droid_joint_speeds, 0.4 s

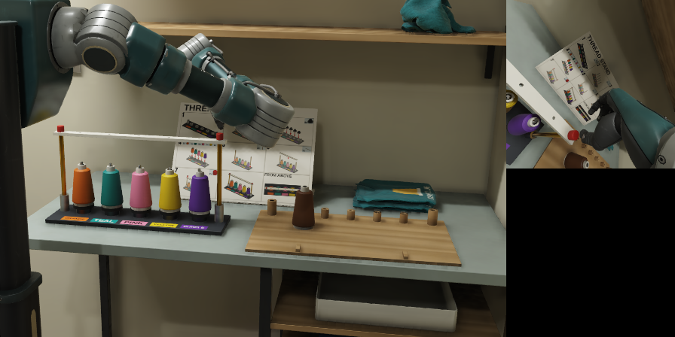R joints 38 54 -34 115 32 -85 25, 557 -278 274, 8 -31 -95, 99 12 4, 20, tips 15 23 124, 15 71 125, 6 43 74, -10 40 66, -21 40 59. Torso joints 832. Base. Camera -1100 -611 602, 96 14 -26, 15 -99 2

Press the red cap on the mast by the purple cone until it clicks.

[-0.05, 0.01, -0.01, 0.01, -0.03, 0.04, 0.02, 0.79, 0.000, 0.000, 0.000, 0.000, 0.000, 0.000, 0.000, 0.000, 0.000, 0.000, 0.000, 0.000, -0.001, -0.003, 0.002, 0.000, 0.000, 0.000, 0.000]
